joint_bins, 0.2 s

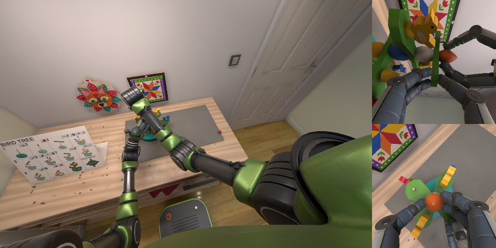R joints -33 42 80 -8 -76 154, 693 89 271, 30 -28 -91, -67 -74 1, 24, tips 0 -22 145, 12 19 146, -12 19 146. L joints -1 -1 91 146 -51 47, 637 89 241, 82 -57 0, 0 0 100, 5, tips 0 12 144, 12 -10 146, -12 -10 146. Torso joints 695. Base. Camera 106 -17 842, 58 -16 -80, -26 -97 0

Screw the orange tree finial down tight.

131 124 136 144 127 108 55 128 125 128 128 131 128 128 131 128 128 128 128 128 128 128 0 128 128 128 128 128 128 128 128 128 128 128 128 128
